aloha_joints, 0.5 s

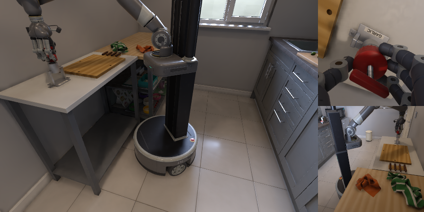R joints 24 40 26 70 -43 88 -98, 709 -101 1027, 0 0 -100, 28 96 0, 54, tips 0 -41 176, 30 22 178, 0 36 178, -30 20 177. Torso joints 717. Base. Camera 479 989 1315, -32 -76 -56, -93 38 1
[0.424, 0.701, 0.458, 1.213, -0.750, 1.532, -1.713, 0.35, 0.000, -0.041, 0.176, 0.030, 0.022, 0.178, 0.000, 0.036, 0.178, -0.030, 0.020, 0.177, 0.717, 0.000, 0.000, 0.000]

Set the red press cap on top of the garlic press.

[0.426, 0.719, 0.457, 1.227, -0.740, 1.491, -1.692, 0.26, 0.000, -0.027, 0.172, 0.030, 0.013, 0.175, 0.000, 0.029, 0.177, -0.030, 0.014, 0.175, 0.717, 0.000, 0.000, 0.000]
